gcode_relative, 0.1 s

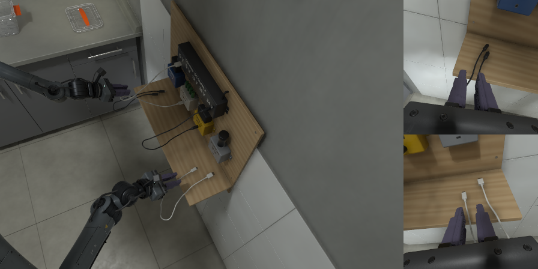R 519 -199 54, 88 6 -47, 6 -100 1, 22. L 492 276 52, 88 5 -47, 6 -100 0, 19. Base. Camera 341 -545 1055, 31 41 -86, 89 -45 10

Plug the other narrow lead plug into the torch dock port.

T1 G91 G1 X4.0 Y3.0 Z0.1 A-0.1 B-0.1 C1.5 S21.9
T2 G91 G1 X8.5 Y-2.2 Z0.6 A0.1 B0.0 C-4.0 S18.6
